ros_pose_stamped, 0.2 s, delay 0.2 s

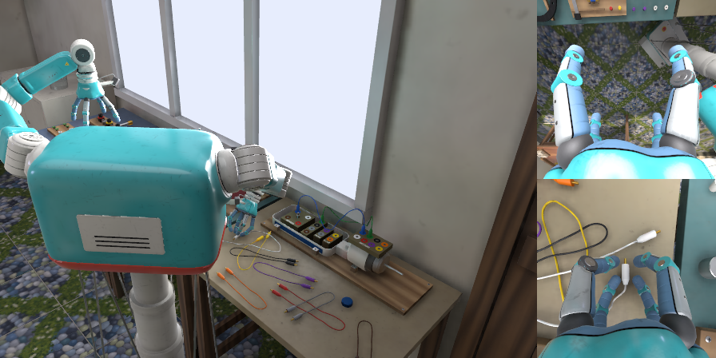R 421 -196 29, -53 37 -76, 85 28 -45, 30, tips 0 -22 123, 22 0 123, 0 22 123, -21 0 123. L 407 259 474, 1 0 -100, 0 -100 0, 126, tips 0 73 123, 73 0 123, 0 -73 123, -73 0 123. Base. Camera -930 -368 1046, 86 4 -50, 5 -100 2
right_pose: {position: {x: 0.4209, y: -0.1956, z: 0.0295}, orientation: {x: -0.600, y: -0.722, z: 0.027, w: 0.343}}
right_gripper: {position: 0.0301}
right_thumb: {thumb_x: 0.0000, thumb_y: -0.0216, thumb_z: 0.1230}
right_index: {index_x: 0.0217, index_y: 0.0000, index_z: 0.1229}
right_middle: {middle_x: 0.0000, middle_y: 0.0218, middle_z: 0.1230}
right_ring: {ring_x: -0.0215, ring_y: 0.0000, ring_z: 0.1232}
left_pose: {position: {x: 0.4067, y: 0.2592, z: 0.4739}, orientation: {x: 1.000, y: 0.000, z: 0.003, w: 0.000}}
left_gripper: {position: 0.1261}
left_thumb: {thumb_x: 0.0000, thumb_y: 0.0727, thumb_z: 0.1231}
left_index: {index_x: 0.0728, index_y: 0.0000, index_z: 0.1231}
left_middle: {middle_x: 0.0000, middle_y: -0.0728, middle_z: 0.1231}
left_ring: {ring_x: -0.0728, ring_y: 0.0000, ring_z: 0.1231}
base: {forward: 0.0000, left: 0.0000, turn_left: 0.000}

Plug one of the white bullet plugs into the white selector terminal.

right_pose: {position: {x: 0.4207, y: -0.1967, z: 0.0120}, orientation: {x: -0.597, y: -0.724, z: 0.029, w: 0.344}}
right_gripper: {position: 0.0251}
right_thumb: {thumb_x: 0.0000, thumb_y: -0.0176, thumb_z: 0.1230}
right_index: {index_x: 0.0177, index_y: 0.0000, index_z: 0.1229}
right_middle: {middle_x: 0.0000, middle_y: 0.0176, middle_z: 0.1231}
right_ring: {ring_x: -0.0168, ring_y: 0.0000, ring_z: 0.1231}
left_pose: {position: {x: 0.4064, y: 0.2592, z: 0.4740}, orientation: {x: 1.000, y: 0.000, z: 0.002, w: 0.000}}
